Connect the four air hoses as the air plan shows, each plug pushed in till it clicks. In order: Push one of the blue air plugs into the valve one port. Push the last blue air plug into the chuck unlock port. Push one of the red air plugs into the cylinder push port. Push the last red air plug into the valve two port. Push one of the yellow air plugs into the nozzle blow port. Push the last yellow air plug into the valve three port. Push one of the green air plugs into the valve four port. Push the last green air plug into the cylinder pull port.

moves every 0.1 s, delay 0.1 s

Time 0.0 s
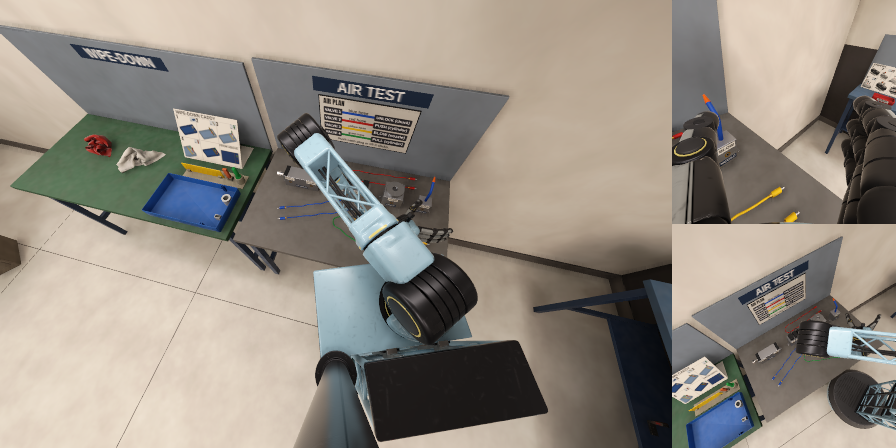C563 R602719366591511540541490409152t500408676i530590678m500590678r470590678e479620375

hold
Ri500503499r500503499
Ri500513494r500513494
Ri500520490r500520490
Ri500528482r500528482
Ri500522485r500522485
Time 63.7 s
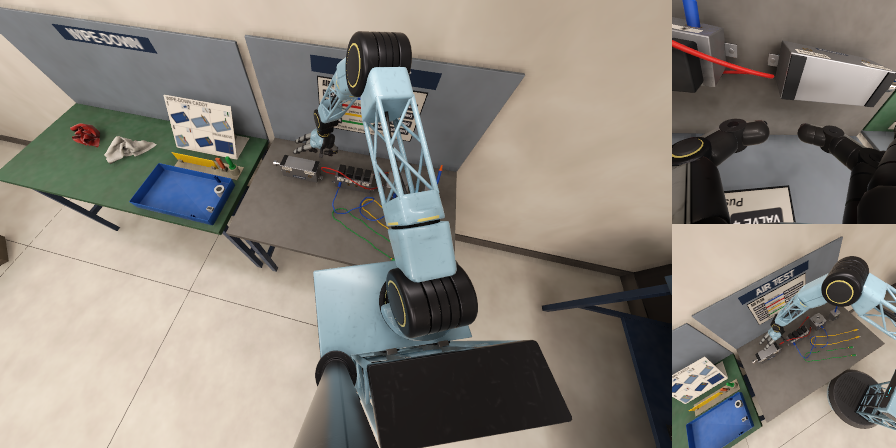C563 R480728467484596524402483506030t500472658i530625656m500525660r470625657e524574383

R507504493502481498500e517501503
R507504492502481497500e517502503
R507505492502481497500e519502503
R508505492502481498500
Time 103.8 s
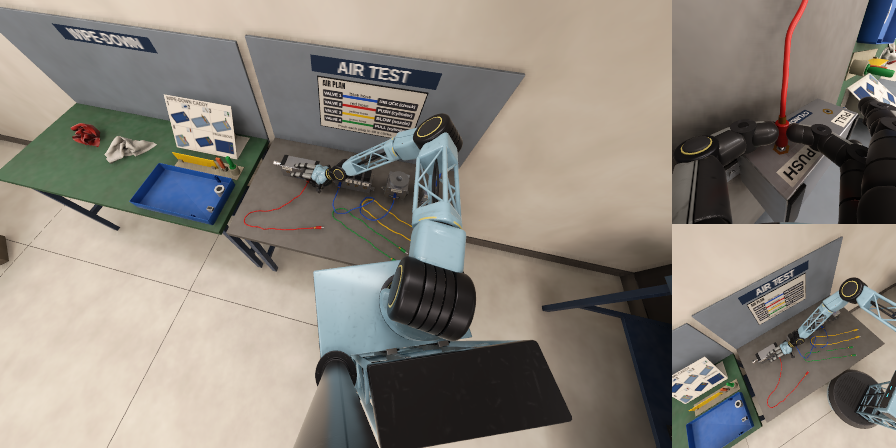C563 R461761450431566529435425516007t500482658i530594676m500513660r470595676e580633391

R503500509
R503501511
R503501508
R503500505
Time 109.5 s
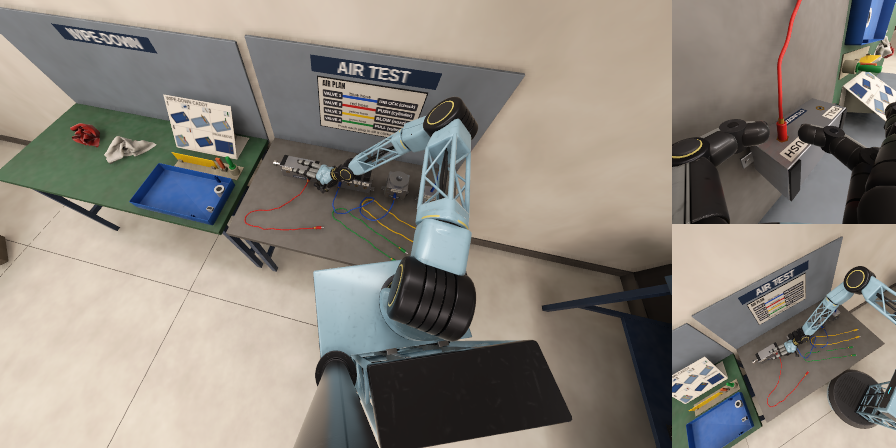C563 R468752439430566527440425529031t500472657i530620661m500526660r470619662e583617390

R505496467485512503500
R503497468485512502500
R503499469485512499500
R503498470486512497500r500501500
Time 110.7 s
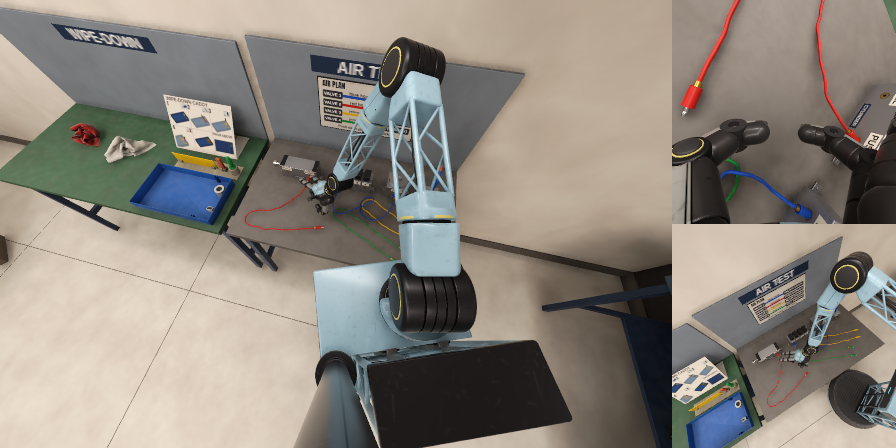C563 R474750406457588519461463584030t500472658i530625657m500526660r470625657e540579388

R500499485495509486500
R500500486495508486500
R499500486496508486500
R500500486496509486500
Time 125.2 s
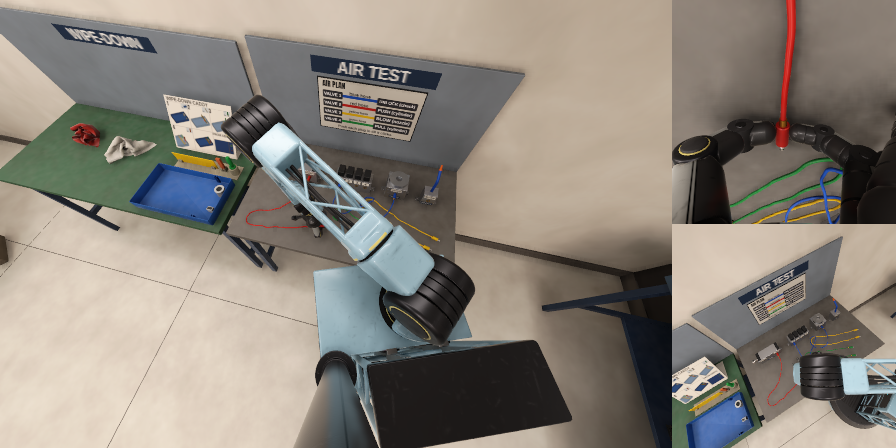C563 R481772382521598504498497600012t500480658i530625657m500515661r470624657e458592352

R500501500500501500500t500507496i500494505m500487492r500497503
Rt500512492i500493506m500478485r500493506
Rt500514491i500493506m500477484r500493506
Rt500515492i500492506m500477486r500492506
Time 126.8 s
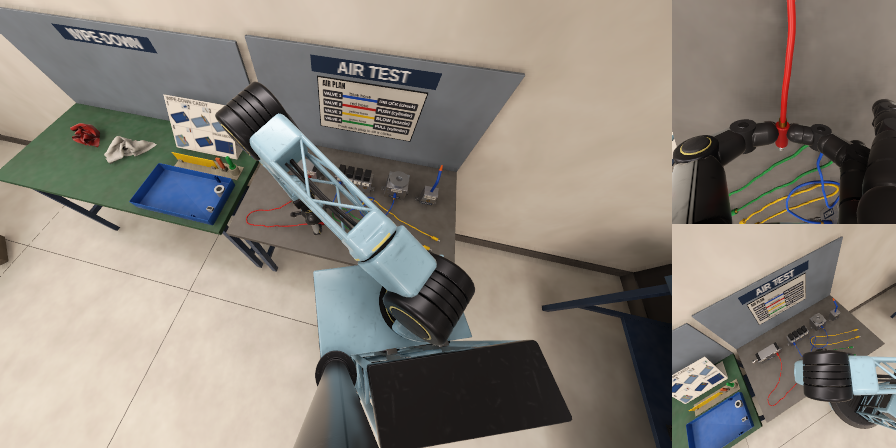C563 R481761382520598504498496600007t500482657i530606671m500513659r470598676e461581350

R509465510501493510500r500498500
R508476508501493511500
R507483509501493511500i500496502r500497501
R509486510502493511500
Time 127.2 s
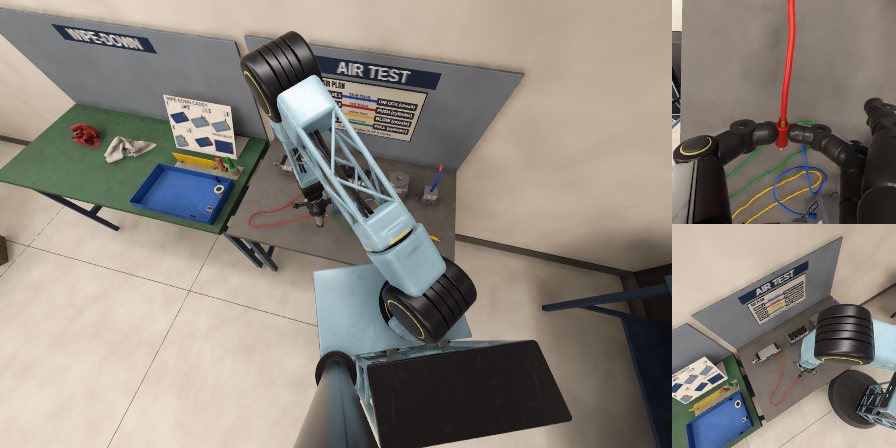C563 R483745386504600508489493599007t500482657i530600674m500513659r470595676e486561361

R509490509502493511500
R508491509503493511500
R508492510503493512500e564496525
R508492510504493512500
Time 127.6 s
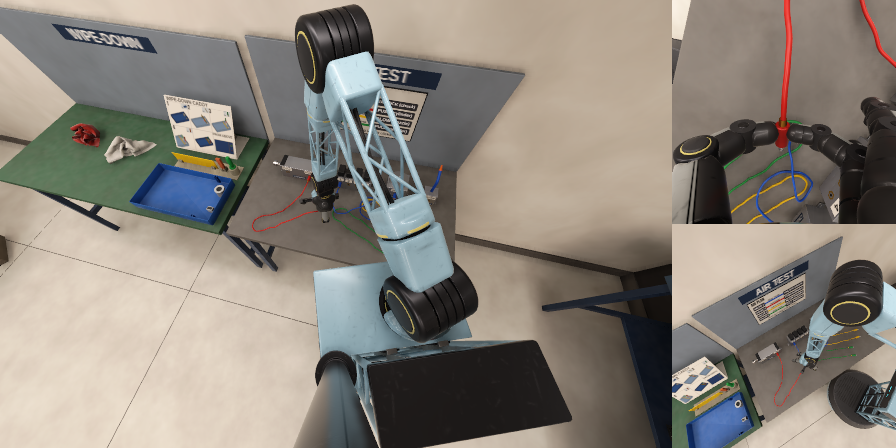C563 R486741389491599511481488597007t500482657i530597676m500513659r470594676e503558368

R509492510504493513500
R509492511504492513500e569504519
R510492512505492514500e569507516
R510491512506491515500e568509513
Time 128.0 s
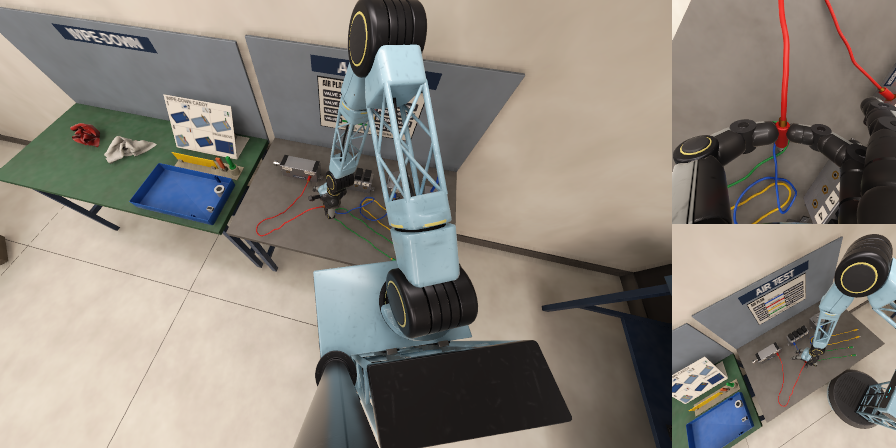C563 R488738393474595515474478594007t500482657i530597676m500513659r470594676e527558376

R511490513507491517500e571511511
R513491515509490517500e572516510
R514493516510489516500
R515496518512488513500
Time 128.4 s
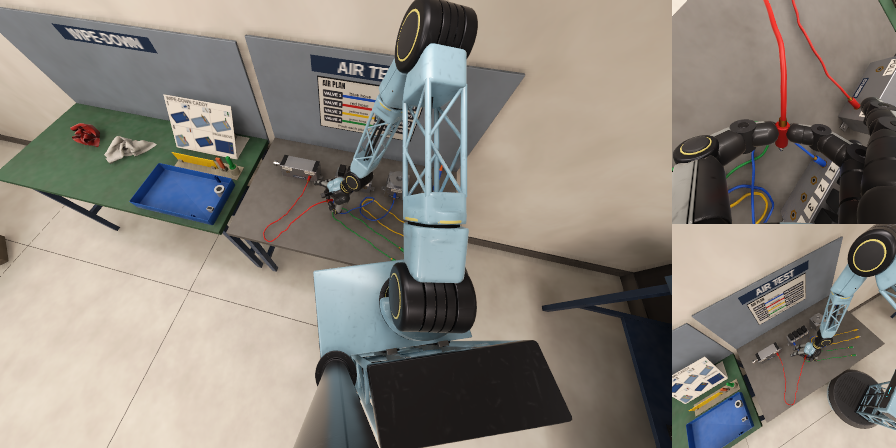C563 R492733399454586520468463587007t500482657i530597676m500513659r470594676e551561380

R517500520513488511500
R517505522514488507500
R518509524515488504500
R518513525516488500500
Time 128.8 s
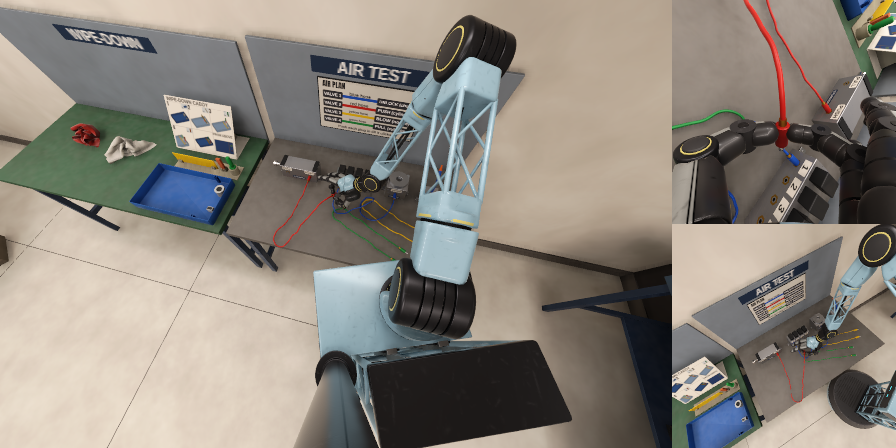C563 R498732407439575525461444573007t500482657i530597676m500513659r470594676e572570381

R519515526516488497500
R518519525516489494500
R518521525516489493500
R517526524516490493500
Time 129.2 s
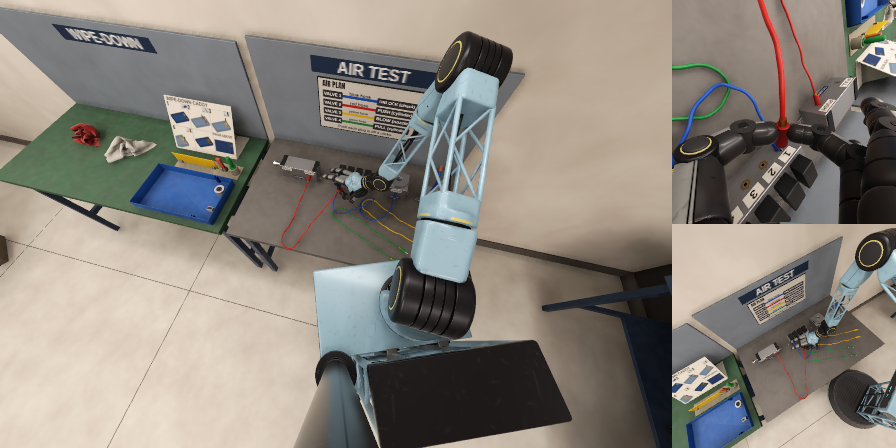C563 R505738418436571530448431551007t500482657i530597676m500513660r470594676e575577384

R517529523515490493500
R515534519513491495500
R512534515512492498500
R508532510509495500500
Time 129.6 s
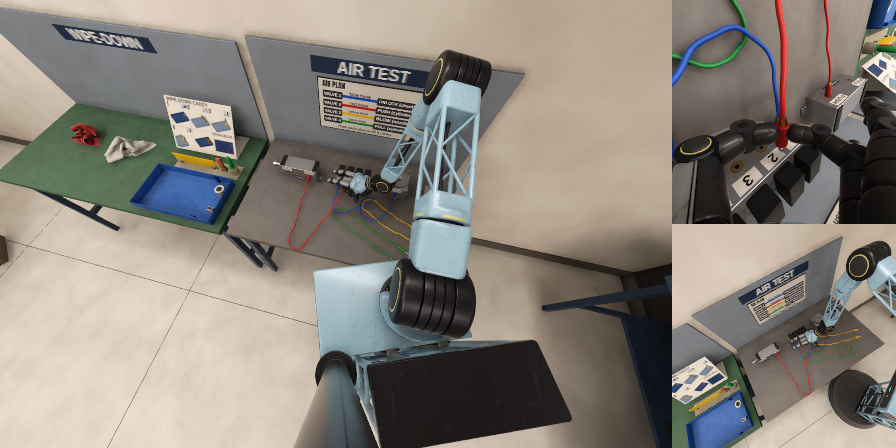C563 R512750427437569535436428528007t500482657i530597676m500512660r470594676e572588388

R505526505506497501500
R502516502
hold
hold
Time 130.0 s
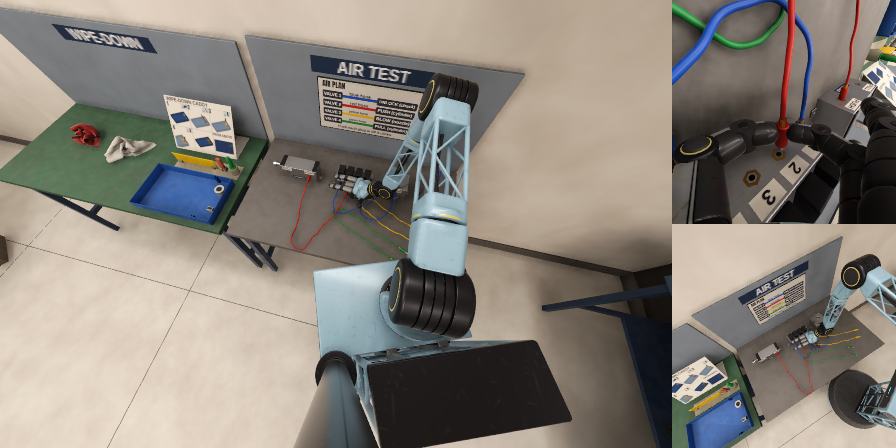C563 R514760430434565538436425517007t500482657i530597676m500513660r470594676e574601391

hold
R500500500i500512493r500511494
Ri500515491r500515492
Ri500515491r500515492
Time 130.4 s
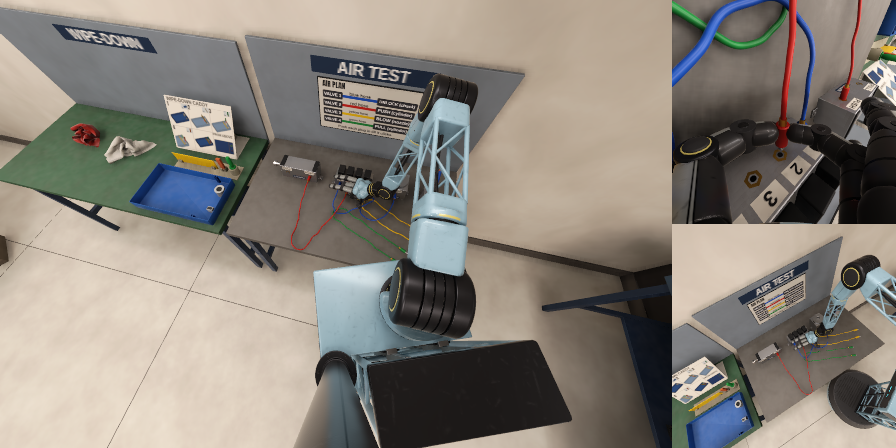C563 R514761430435565538436426517007t500482657i530599675m500513660r470596675e574601391

Ri500514490r500514491
Ri500514490r500514490
Ri500513489r500513490
hold
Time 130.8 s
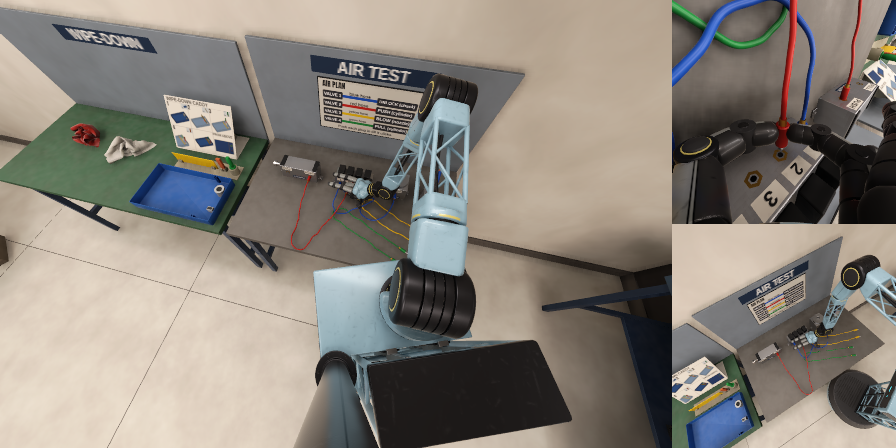C563 R514761430435566538435426517007t500482657i530620661m500513660r470617663e574601391

Ri500504496r500506495
hold
hold
R500500501501499500500
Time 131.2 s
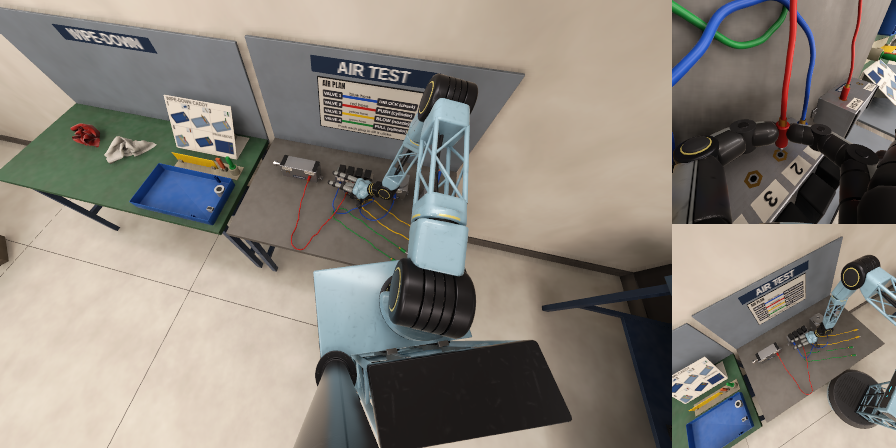C563 R514761430435566538435426517007t500482657i530626655m500513660r470624657e574601391

R501501502501498500500
R501501503500498500500
R501501504500498500500
R500501504500498500500
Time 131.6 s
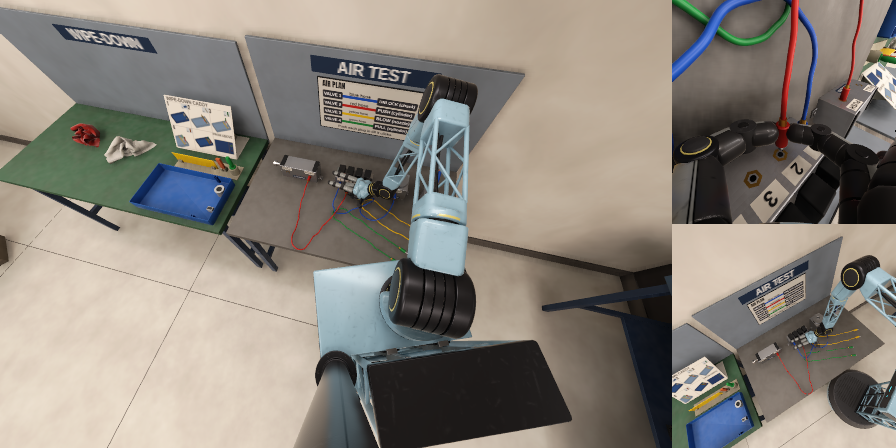C563 R514761431434565537435425516007t500482657i530626655m500513660r470625656e574602391

R501501505500498500500
R501501505500498500500
R501500505
R501500505
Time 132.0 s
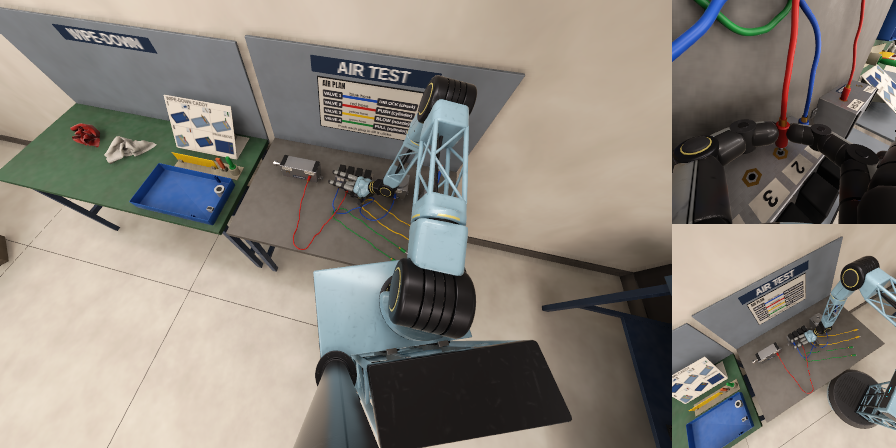C563 R514761433433565535435426514007t500482657i530626655m500513660r470625656e574602391

R501500506
R501500506
R501500506
R501500506
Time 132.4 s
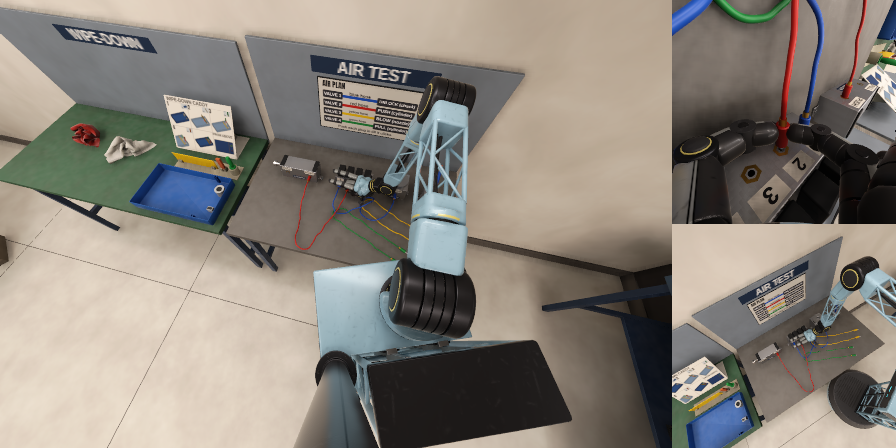C563 R515762435433565535435425513007t500482657i530626655m500513660r470625656e573603391

R502500506501499500500
R502500507
R502500508
R502499509
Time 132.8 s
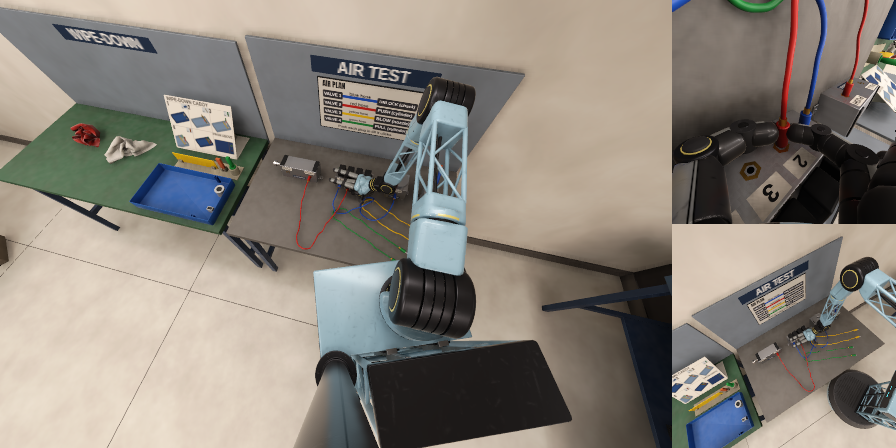C563 R515762437432565535435425512007t500482657i530626655m500513660r470625656e573603392

R503499510
hold
R501500504
R501499502
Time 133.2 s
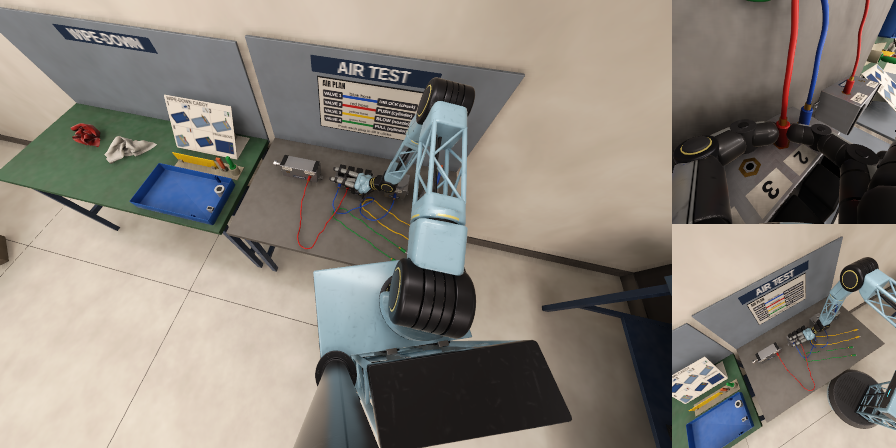C563 R516762438432565535435425512007t500482657i530626655m500513660r470625656e573604392

hold
hold
R501500501
R500500500
R500500499
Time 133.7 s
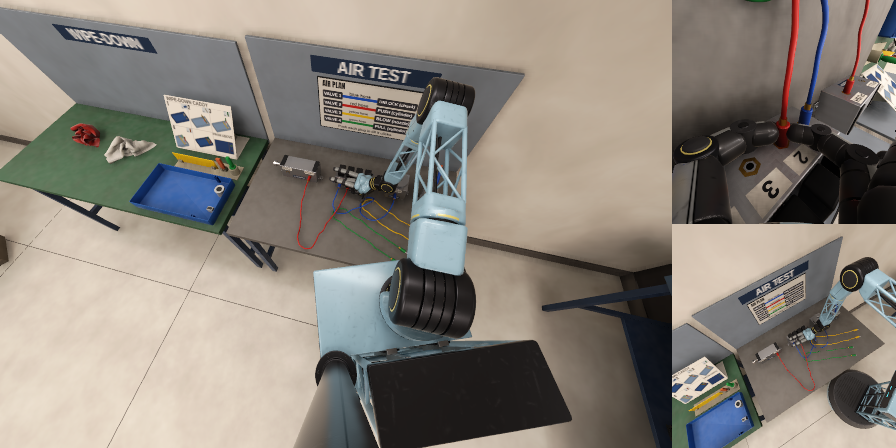C563 R516762438433565535435425512007t500482657i530626655m500513660r470625656e573604392

hold
R500500498
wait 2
Rt500507496m500487493
R500500499499501500500t500499500m500499500
Rm500501500
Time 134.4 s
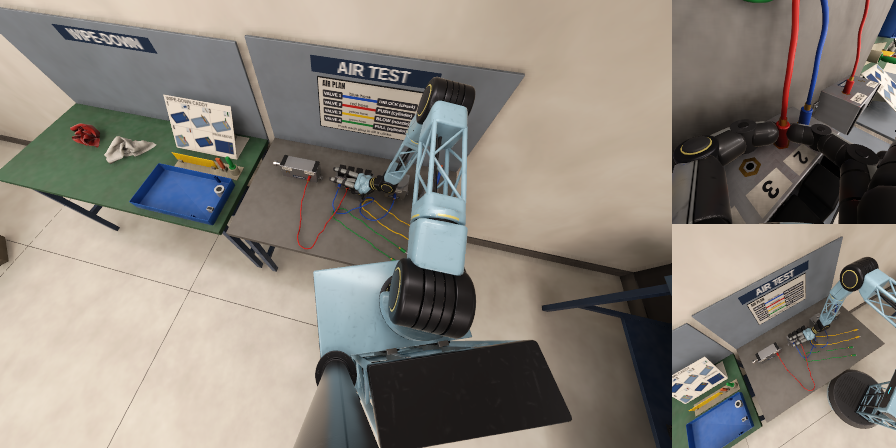C563 R516761438433565535435425512008t500482657i530626655m500513660r470625656e573603391

Rt500499500
Rt500499500
R500499498m500500499
R503493493t500495500m500505500
R508487487500501500500t500490500i500499501m500511499
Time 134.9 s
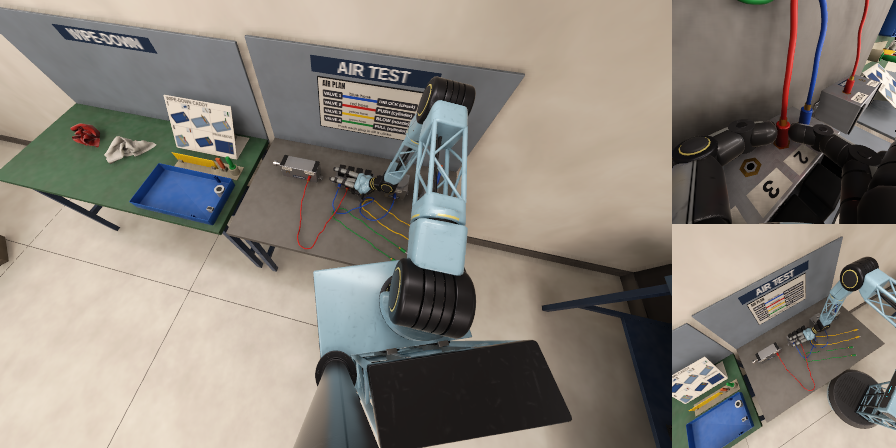C563 R516761437433565535435426514011t500480657i530626655m500515660r470625656e573603391

R517480481500504499500m500512500
R525478475499507497500t500495500m500507500
R532481472499512495500
R535486472499516494500
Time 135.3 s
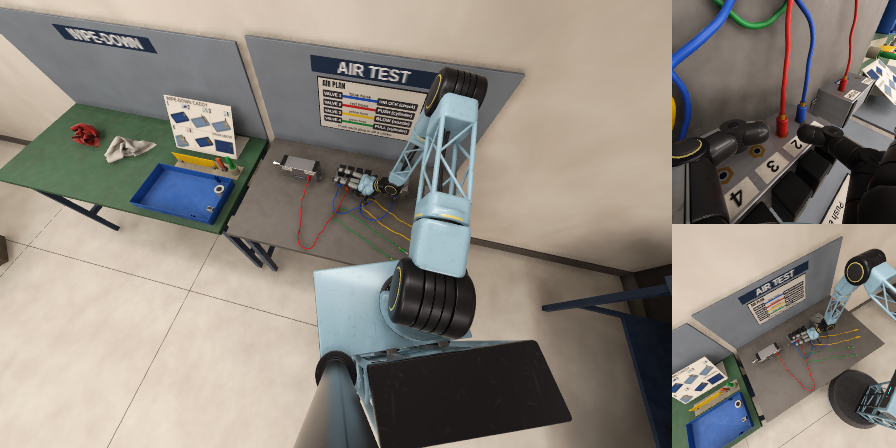C563 R522755430436567538434427517030t500472657i530625656m500526660r470625656e577594389

R535492475500519494500
R534494478501519495500i500500501
R534497478501520495500
R535497479501520496500
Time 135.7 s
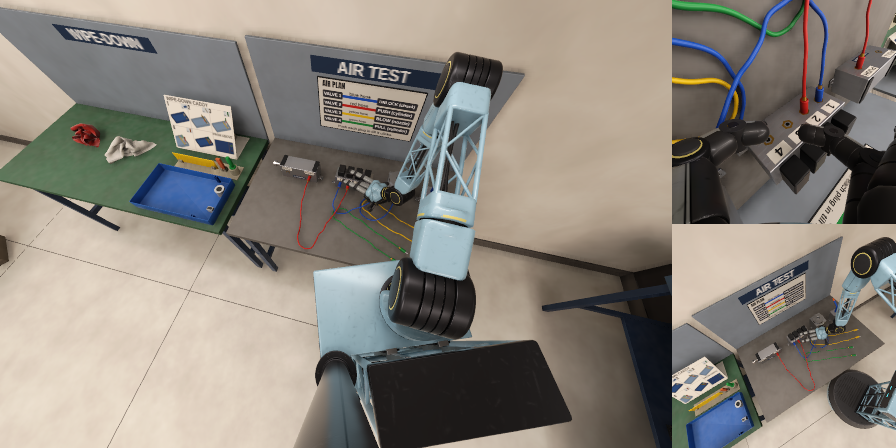C563 R536750420452571551435432534031t500472657i530625656m500526660r470625656e578586386

R536497478501520497500
R537498478502521498500
R538499477501521499500
R539500476500521501500
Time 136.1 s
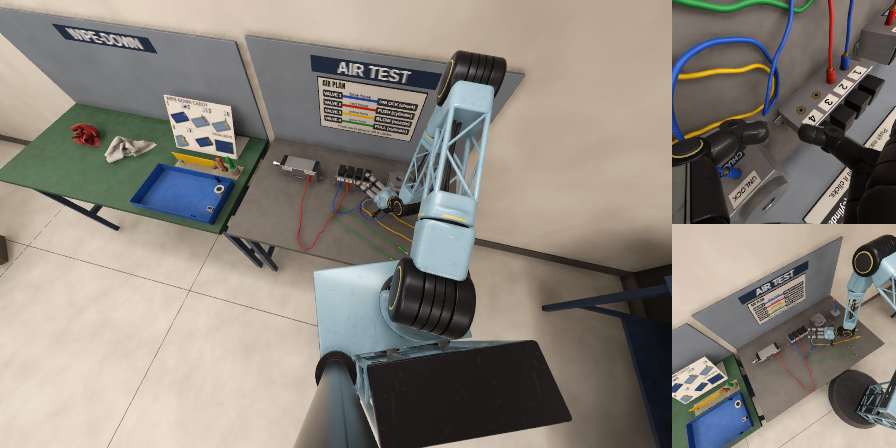C563 R551749412471572563444434550031t500472657i530625657m500526660r470625656e579585386

R540499476500520502500
R541500475499520503500
R540500476497520503500
R539500476495519504500
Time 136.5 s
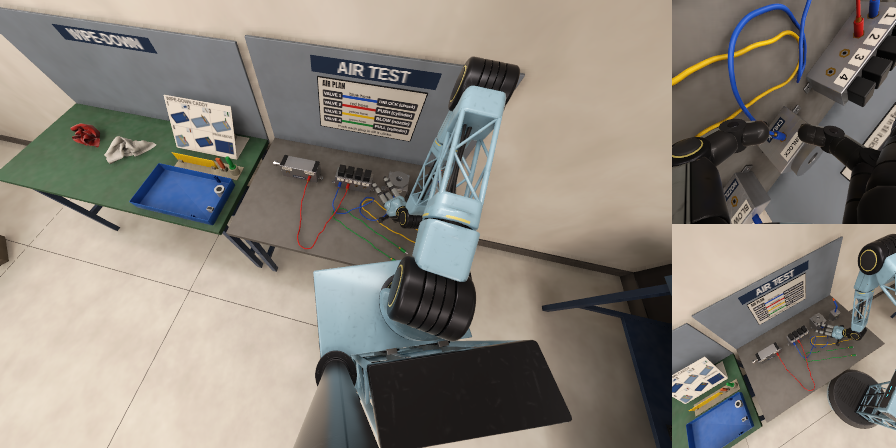C563 R569749401490573568465433566031t500472657i530625657m500526660r470625656e591587382

R537500478493518504500
R536500479490517504500
R533500481488515504500
R530500483486514505500
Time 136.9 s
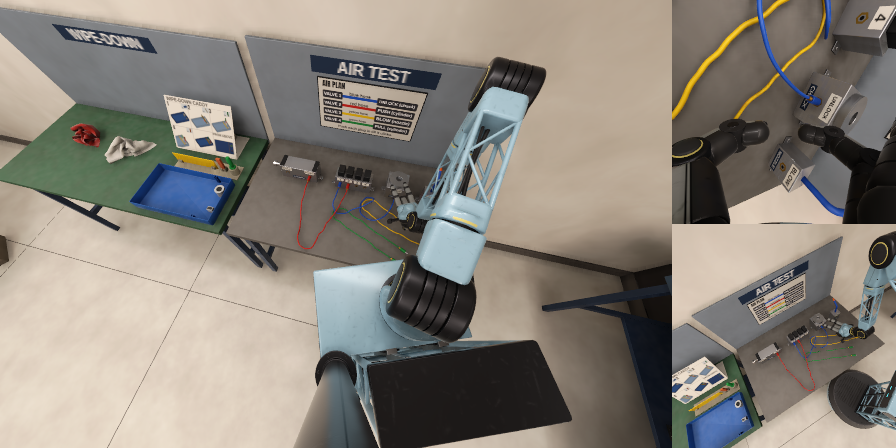C563 R583749393500578562484439577031t500472657i530625657m500526660r470625656e598584378

R527500485485513504500
R525499487484512504500
R523499487483512503500
R523499487483512503500
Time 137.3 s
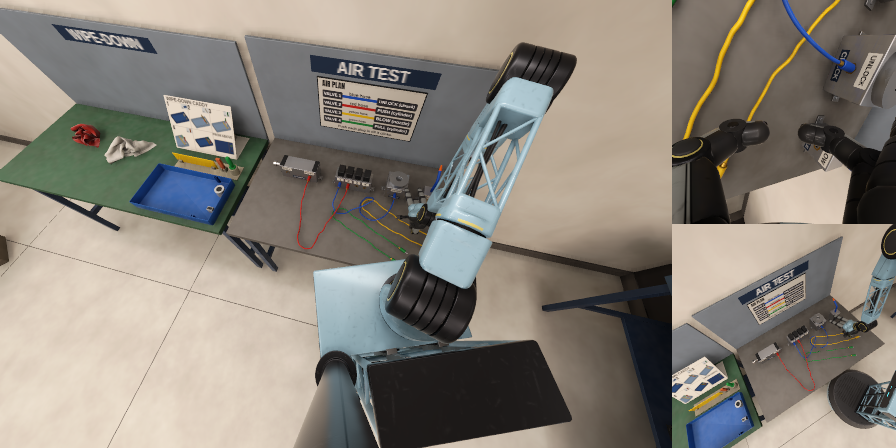C563 R594750386505589546503454589031t500472657i530625657m500526660r470625656e602574373

R523500488483512502500
R524501488483512502500
R525502487484513500500r500500501
R527503485484514499500
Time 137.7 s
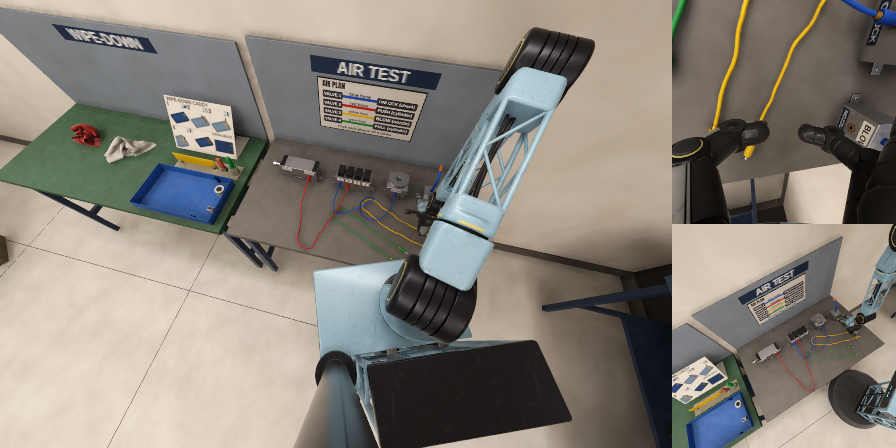C563 R605750379508598520522478595031t500472657i530625657m500526660r470625656e600567370

R527506484486514497500
R528509485488514496500
R528511484491513494500
R526512485494512493500
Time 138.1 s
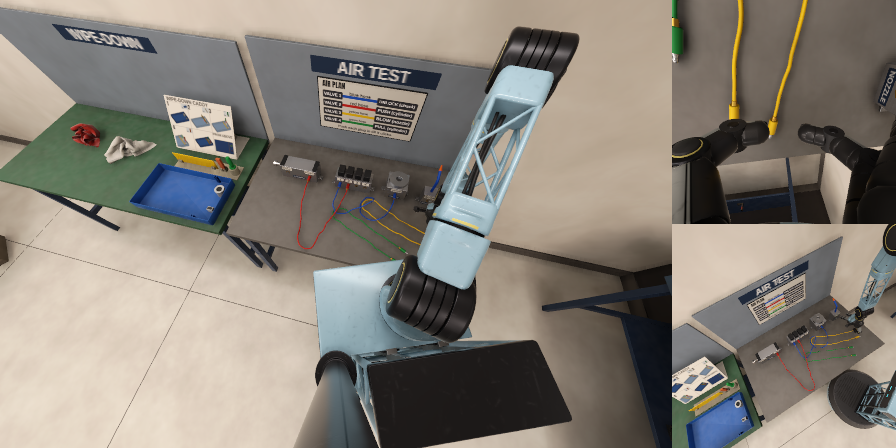C563 R615753373512599503539493592031t500472657i530625657m500526660r470624658e595569373

R521512487497509493500
R517510491498507494500
R510506495r500502498
hold
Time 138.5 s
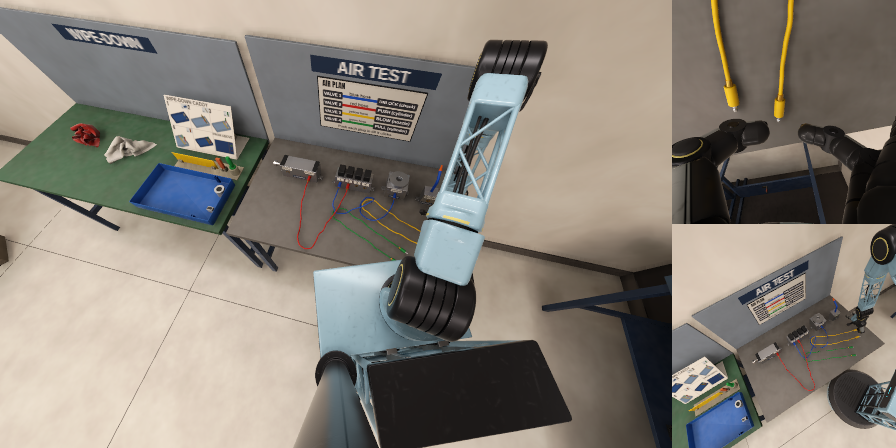C563 R624757367520598495551494586031t500472657i530625657m500526660r470623658e590575379

R500500499500500499500
hold
hold
R500509499499500500500
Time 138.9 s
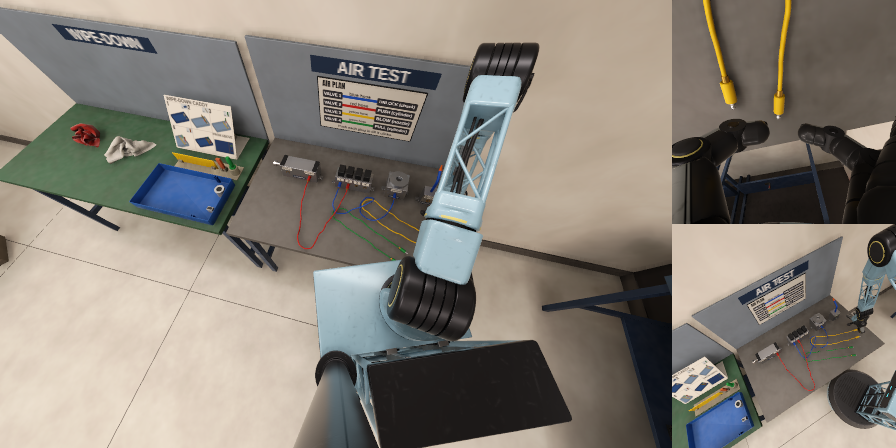C563 R625758367521598494552494585031t500472657i530625657m500526660r470623659e589577380

R500518497498501501500
R500524496
R501523498499501501500
R500521498
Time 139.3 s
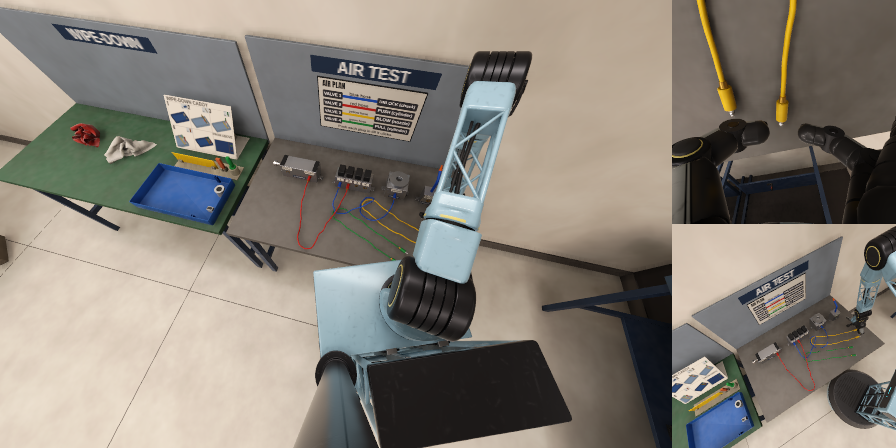C563 R625763366520598492553496585031t500472657i530625657m500526660r470623659e590582381

R500518499
R500515499500500500500
R500513499
R500510500
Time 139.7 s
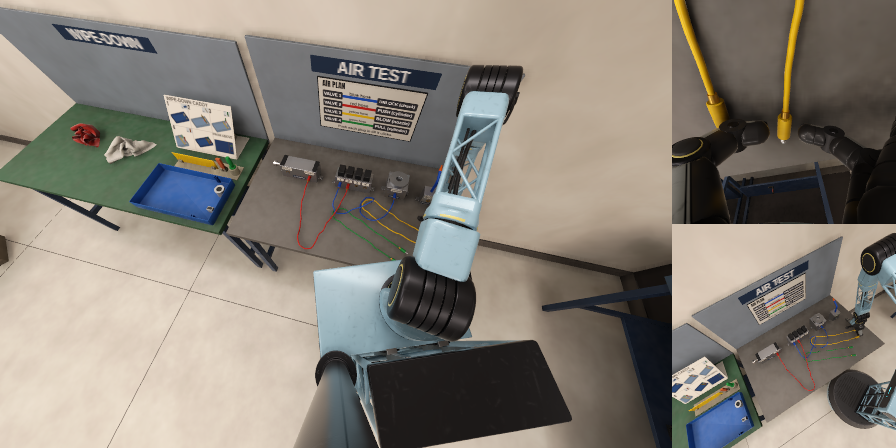C563 R625771365519598491553497585031t500472657i530625657m500526660r470623659e592590383

R500509501
Rt500500502
Rt500500502i500499501m500499501r500501498
Rt500502501i500496504m500495499r500499501
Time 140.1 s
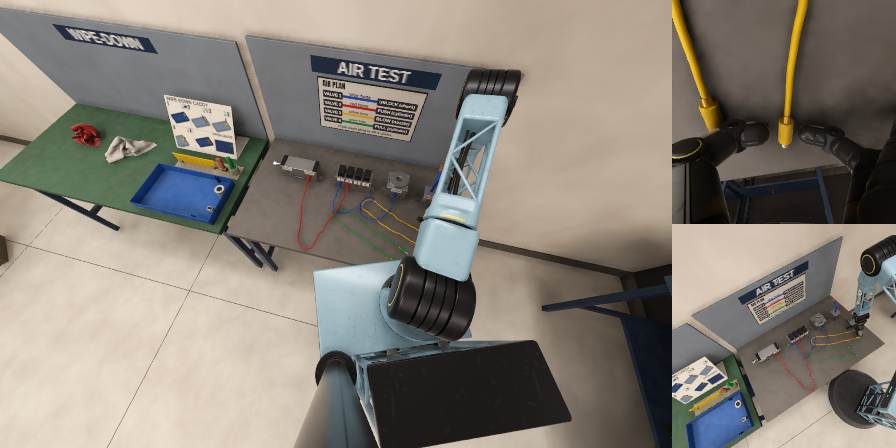C563 R625773365519598491553497585030t500472655i530625657m500526658r470623659e593591384

Rt500505501i500493506m500491498r500495504
Rt500505500i500492507m500491497r500493505
R500506501t500507500i500489509m500489496r500493506
R500502500t500511498i500489509m500484493r500492506
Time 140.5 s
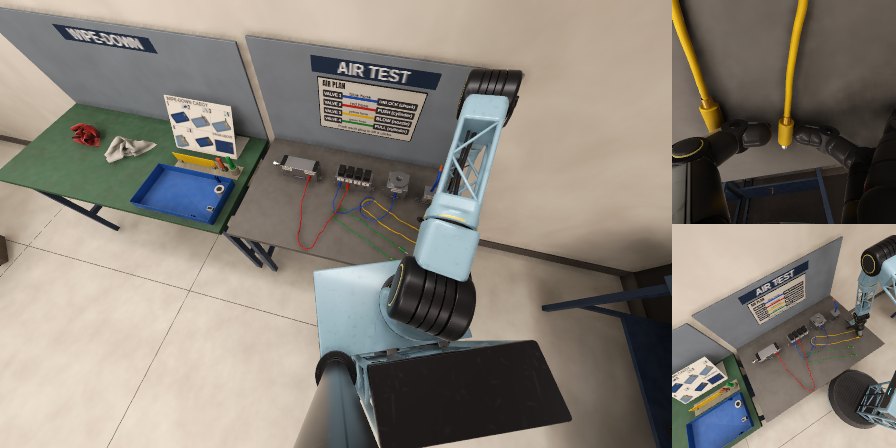C563 R626773366519598492553497585020t500475654i530623658m500519657r470617663e593591383

R499499500t500512497i500490508m500483492r500492505
R500501500500500500500t500513496m500485493r500493505
Rt500513495i500491507m500483492r500494504
Rt500514495m500482491r500494504
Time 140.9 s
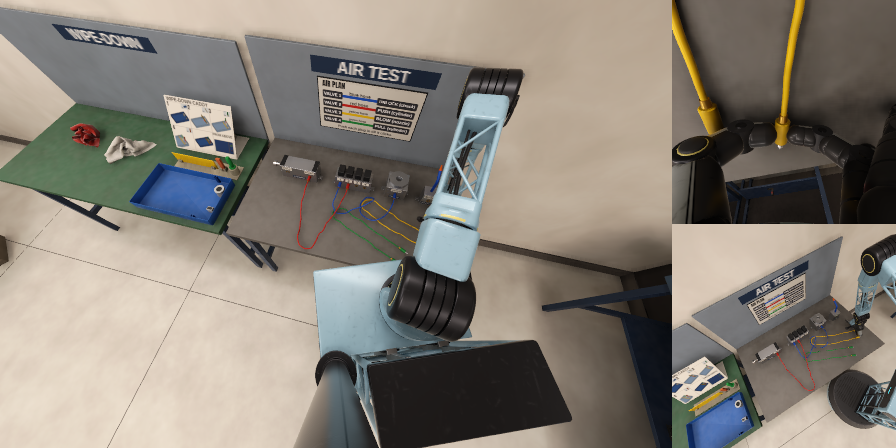C563 R625772366520598494553495584009t500481655i530620661m500513656r470608670e593591383

Rt500514494i500492506m500480489r500497501
Rr500499500
R500502499m500479488r500499500
R500501499i500492506r500495502
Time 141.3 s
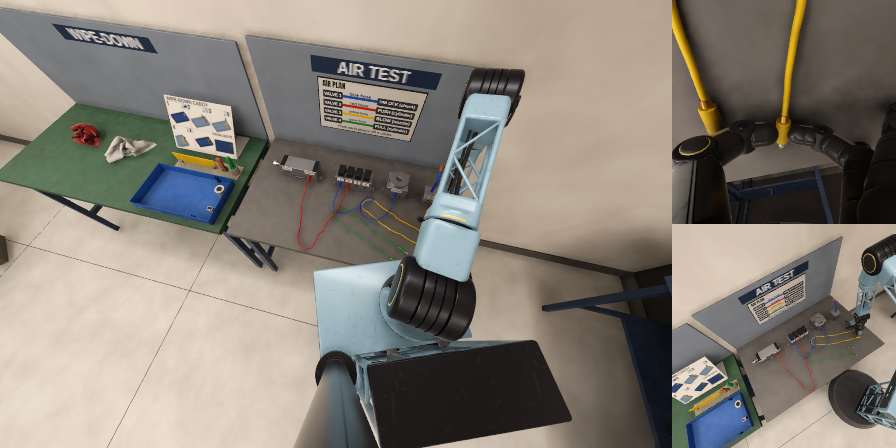C563 R626772366520598494553494584008t500482656i530618663m500514657r470603673e594591383

R500500499498499501500
Rr500495503
R500498499i500492506r500495502
R499493499
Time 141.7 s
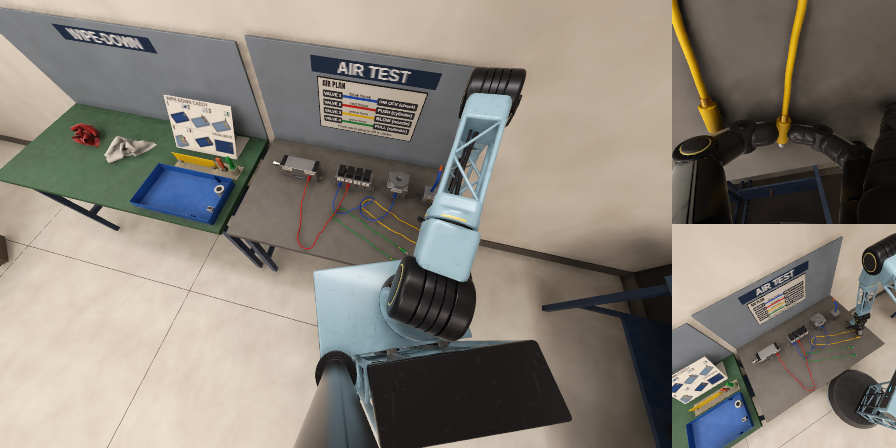C563 R626772366520598494553495585008t500482656i530617664m500514658r470599674e594590382

R499485499
R500475500t500512493i500494504m500480488r500498501
R500464500500499500500t500509495i500496503m500485491r500497501
R500454501501498500500t500506497i500496502m500490495r500496502
